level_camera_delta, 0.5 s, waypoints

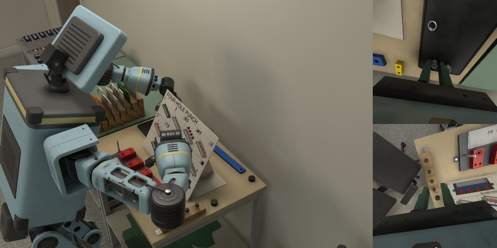R -87 1097 1101, 0 100 0, -52 0 85, 30. L -100 1255 1724, 17 98 11, -52 -1 85, 19. Base. Camera 1280, -2 60 80, 100 4 0

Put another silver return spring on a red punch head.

L499489499500500500481 B500500500
